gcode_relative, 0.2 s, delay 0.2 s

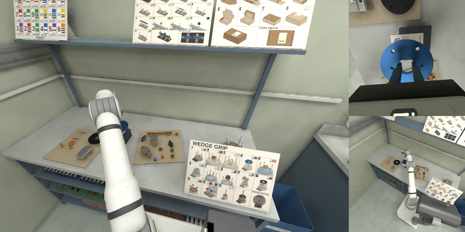R 482 -559 173, -1 0 -100, 0 -100 0, 25. Base. Head -77 36. Camera -56 64 780, 18 -79 -59, -98 -22 0

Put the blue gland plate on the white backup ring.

G91 G1 X0.0 Y0.0 Z0.0 A0.0 B0.0 C0.0 S34.1
M100 (base) -7.4 0.0 0.0
